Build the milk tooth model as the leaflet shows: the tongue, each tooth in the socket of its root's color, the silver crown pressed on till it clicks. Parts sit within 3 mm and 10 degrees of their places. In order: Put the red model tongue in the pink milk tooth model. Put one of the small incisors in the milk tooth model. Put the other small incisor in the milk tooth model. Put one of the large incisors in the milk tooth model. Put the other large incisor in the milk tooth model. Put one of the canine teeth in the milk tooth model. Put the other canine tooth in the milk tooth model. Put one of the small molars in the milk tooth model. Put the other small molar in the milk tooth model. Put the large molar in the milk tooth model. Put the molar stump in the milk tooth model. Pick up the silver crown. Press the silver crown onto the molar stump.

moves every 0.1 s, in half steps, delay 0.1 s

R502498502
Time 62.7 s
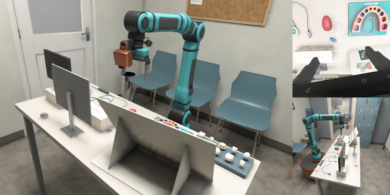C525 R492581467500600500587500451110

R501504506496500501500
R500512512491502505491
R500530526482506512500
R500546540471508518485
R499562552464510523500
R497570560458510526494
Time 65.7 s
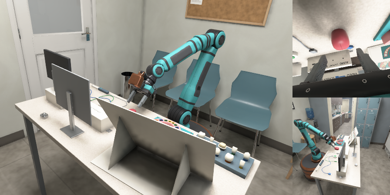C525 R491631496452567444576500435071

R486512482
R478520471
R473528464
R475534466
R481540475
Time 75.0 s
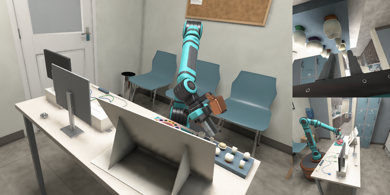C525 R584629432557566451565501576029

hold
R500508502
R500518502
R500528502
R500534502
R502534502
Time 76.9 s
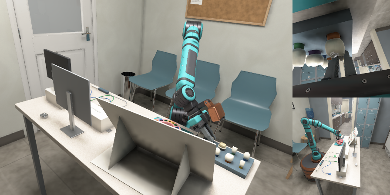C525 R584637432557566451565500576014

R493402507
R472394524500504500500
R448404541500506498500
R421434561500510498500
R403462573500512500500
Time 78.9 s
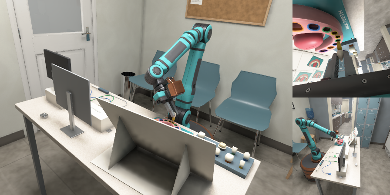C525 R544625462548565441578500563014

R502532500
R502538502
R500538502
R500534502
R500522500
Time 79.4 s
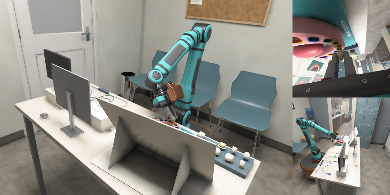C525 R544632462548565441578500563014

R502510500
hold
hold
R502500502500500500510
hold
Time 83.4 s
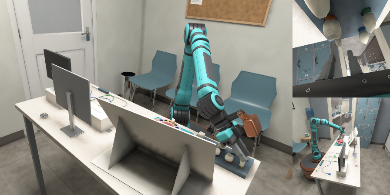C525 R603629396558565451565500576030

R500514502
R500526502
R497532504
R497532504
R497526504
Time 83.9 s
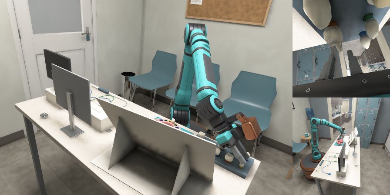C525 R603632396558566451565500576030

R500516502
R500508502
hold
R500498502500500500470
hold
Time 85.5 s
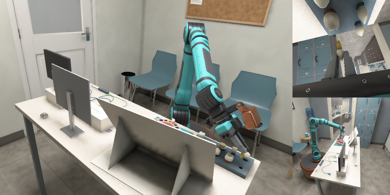C525 R600621399558566452564500577013

R408470604500492500500
R404488610500492500500
R401498611500490500500
R401498611500492500500
R401500613502492502500
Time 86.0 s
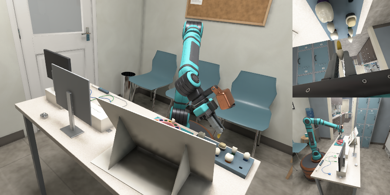C525 R582615420561565454560500580013

R401500613502492502500
R401500613502490502500
R401500611502490500500
R403500611502490500500
R403502611502492500500
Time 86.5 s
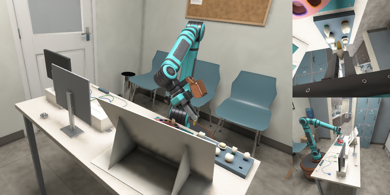C525 R562615442563565458555500583013

R403504611502492502500
R408520606502492500500
R418538593502492500500
R442552567
R468554538
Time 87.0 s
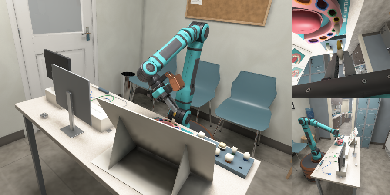C525 R543619463565565461551500586013

R490540515
R499520504500498502500
hold
R500500502
hold
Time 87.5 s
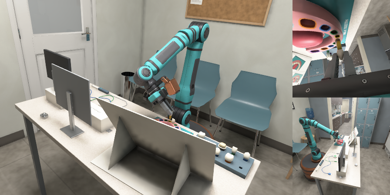C525 R541625466566565462550500587013

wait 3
R502500500
hold
hold
R502498500
hold
hold
R502508502
R502520502
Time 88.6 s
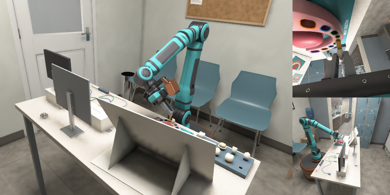C525 R541625466566565462550500587013

R504532501
R504538501
R504538501
R502534502
R502522502
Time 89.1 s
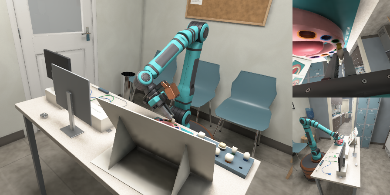C525 R541631466566565462550500587013

hold
hold
hold
R502500502500500500511
hold
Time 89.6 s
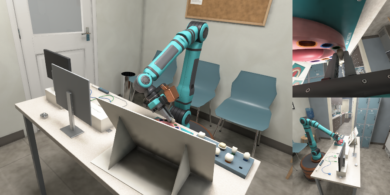C525 R541634466566565462550500587013

hold
hold
R500490500
R500476500
R505452495500502500500
R512426486
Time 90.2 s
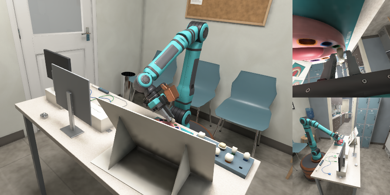C525 R541633466566565462550500587024

R528420462500506500503
R546436434500510500500
R562462408500514500500
R570482395500516500500
R572492389498516500500
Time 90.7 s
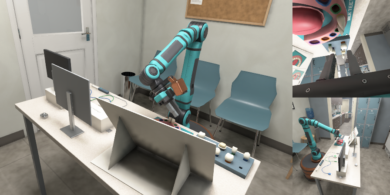C525 R548621454563566459555500584027

R574498389498516500500
R572508395498516500504
R566528404498514498500
R551544424498512500500
R531548452
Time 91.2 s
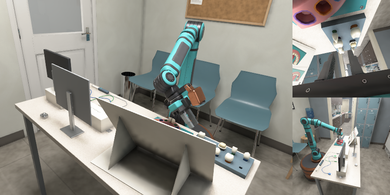C525 R562623433558566453563499578031

R515540478498504500500
hold
hold
hold
hold
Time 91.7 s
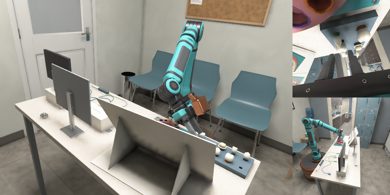C525 R565629428558566451565500576031

R500508502
R500518502
R498530502
R498536502
R500536502
R500532502
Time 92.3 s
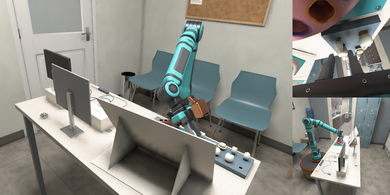C525 R565633428557566451565500576031

hold
R500508502
hold
R500498502500500500469
hold
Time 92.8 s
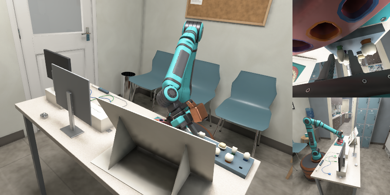C525 R565637428558565451565500576031

hold
hold
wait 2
R502482502
R502464502
R499428504500502500500
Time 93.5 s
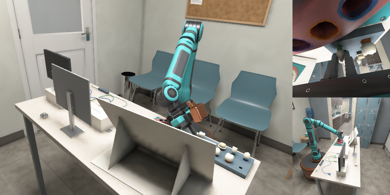C525 R565637428558565451565500576016

R495402509500504500500
R481394532500516500500
R464406555500528500500
R451434578498540500500
R443462589498546500500
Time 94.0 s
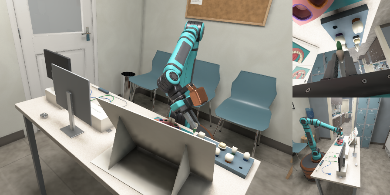C525 R561619434553566446572499570016

R440484593500550502500
R440500593500550502500
R443520589502548502500
R448542580500542502500
R464554557502530500500
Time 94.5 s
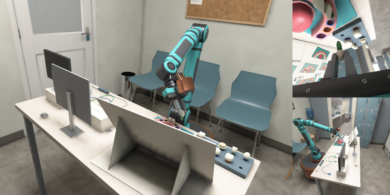C525 R550617452532565431591500542016

R479552533500518500500
R492536513
hold
hold
hold
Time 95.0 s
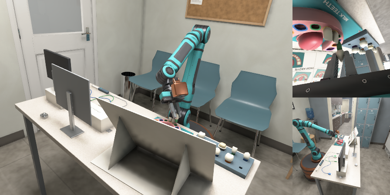C525 R546625457525565428595500532016

hold
R502510502
R502520502
R502532502
R502538502502500502500
R502538502
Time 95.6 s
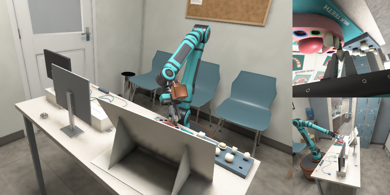C525 R546629457525565428595500532016

R502534502
R502522502
hold
hold
hold
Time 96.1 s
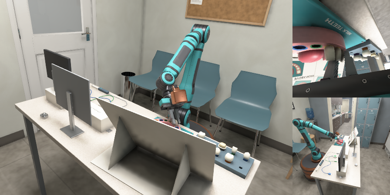C525 R546634457524566429595500532016

R500498502500500500510
hold
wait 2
R502490500
R502476500
R509450495500498500500
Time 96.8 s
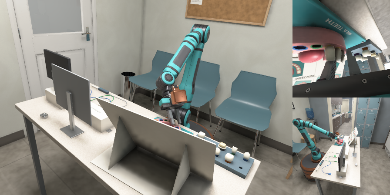C525 R546634457524566429595500532026

R522424487500494500500
R545420470500488500500
R574438448500480500500
R596464433500474500503
R610484423498470498500
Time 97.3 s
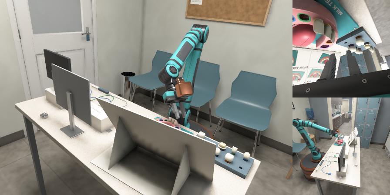C525 R552622453528566430593500537026

R615492419498470498500
R615498419498468498500
R615498419498468498500
R615498419498468500500
R615498419500470498500
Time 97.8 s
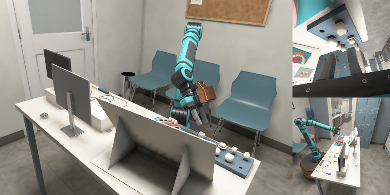C525 R574620437542566438583500556029

R617498418500470500500
R612510421500470498503
R603528428498472498500
R581544445498476498500
R551550465
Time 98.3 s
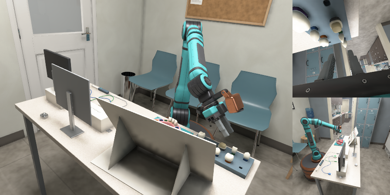C525 R597622420553566448570500571032

R526540486
R508524497
hold
hold
hold
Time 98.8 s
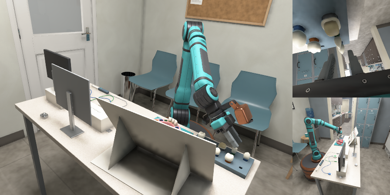C525 R603629416557566451565500576032

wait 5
R498504502
R498514502
R498526502
R500532502
R499532504
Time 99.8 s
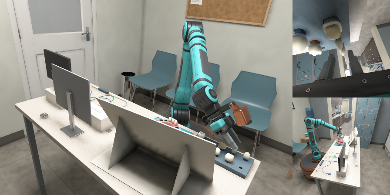C525 R603632415557566451565500576032

R499528504
R499518504
hold
hold
R500498502500498500469
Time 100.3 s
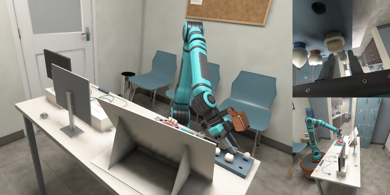C525 R603637416557566451565500576032

hold
hold
hold
hold
hold
R500482502
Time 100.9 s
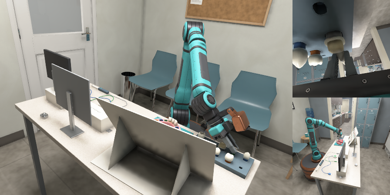C525 R603637416558566451565500576015

R500462502
R497426504
R491400509
R470392526500494500500
R445404545500488500500
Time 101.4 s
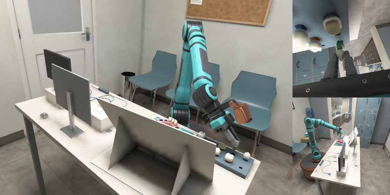C525 R602626416558566451565500576015

R420434565500482500500
R402462577500478500500
R395484586500476500500
R391496587500474500500
R391500587502474500500
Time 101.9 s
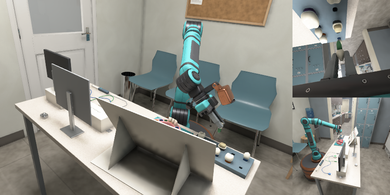C525 R585615429564565459554500584015

R391500587502474500500
R391500587502474500500
R391500587502474500500
R391500587502474500500
R391500587502474502500
